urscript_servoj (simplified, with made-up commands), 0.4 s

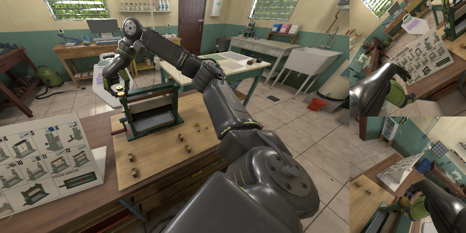R joints 99 37 -72 68 114 -87 -41, 549 -161 280, -1 1 -100, 21 98 0, 22, tips 15 29 124, 23 67 125, 7 64 125, -10 40 65, -21 39 59. L joints 132 82 -84 119 103 -94 26, 353 332 339, 0 -1 -100, -97 26 0, 40, tips 14 -20 124, 24 -74 126, 7 -75 125, -10 -40 66, -22 -40 59. Torso joints 432. Base. Head -41 42. Camera 88 -52 528, 56 -49 -67, -65 -76 0
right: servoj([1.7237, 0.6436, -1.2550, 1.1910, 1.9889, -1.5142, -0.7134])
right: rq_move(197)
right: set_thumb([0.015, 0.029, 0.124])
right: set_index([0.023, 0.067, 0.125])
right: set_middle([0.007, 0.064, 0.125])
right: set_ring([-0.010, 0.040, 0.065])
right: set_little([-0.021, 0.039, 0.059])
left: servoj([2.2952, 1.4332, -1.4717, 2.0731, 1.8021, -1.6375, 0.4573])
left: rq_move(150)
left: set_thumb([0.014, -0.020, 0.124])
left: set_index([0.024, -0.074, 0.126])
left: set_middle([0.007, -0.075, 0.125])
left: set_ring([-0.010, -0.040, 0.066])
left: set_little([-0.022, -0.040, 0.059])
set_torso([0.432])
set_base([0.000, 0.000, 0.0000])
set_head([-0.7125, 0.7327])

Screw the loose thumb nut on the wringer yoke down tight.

right: servoj([1.8214, 0.7707, -1.3891, 1.5898, 1.5768, -1.3064, 0.3083])
right: rq_move(247)
right: set_thumb([0.018, 0.053, 0.116])
right: set_index([0.022, 0.053, 0.121])
right: set_middle([0.006, 0.052, 0.120])
right: set_ring([-0.009, 0.040, 0.061])
right: set_little([-0.020, 0.039, 0.055])
left: servoj([2.2942, 1.4328, -1.4724, 2.0717, 1.8016, -1.6366, 0.4561])
left: rq_move(149)
left: set_thumb([0.015, -0.019, 0.124])
left: set_ring([-0.010, -0.040, 0.065])
left: set_little([-0.021, -0.040, 0.059])
set_base([0.000, 0.000, 0.0001])
